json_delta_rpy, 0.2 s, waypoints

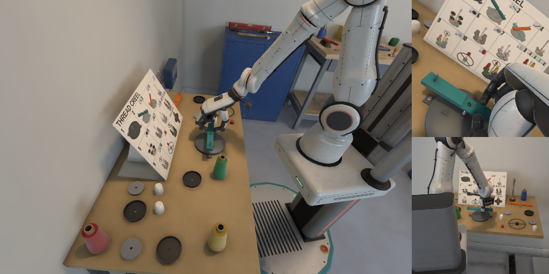R 437 -241 60, 4 5 -100, 97 -23 3, 10, tips 25 44 154, 25 87 156, 9 64 89, -14 60 80, -31 59 73. Base. Camera 634 458 666, -18 -72 -66, -98 18 8

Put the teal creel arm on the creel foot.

{"arm": {"position": {"x": -5.0, "y": -4.3, "z": -8.6}, "rotation": {"roll": -0.5, "pitch": 0.6, "yaw": -1.0}, "grip": 0.00, "thumb": {"thumb_x": 1.7, "thumb_y": 16.7, "thumb_z": -7.3}, "index": {"index_x": 3.0, "index_y": -16.8, "index_z": -8.4}, "middle": {"middle_x": 0.0, "middle_y": 0.0, "middle_z": -0.1}, "ring": {"ring_x": -0.2, "ring_y": 0.3, "ring_z": -0.4}, "little": {"little_x": 0.5, "little_y": 0.0, "little_z": 0.0}}, "base": {"forward": 0.1, "left": 0.0, "turn_left": 0.0}}
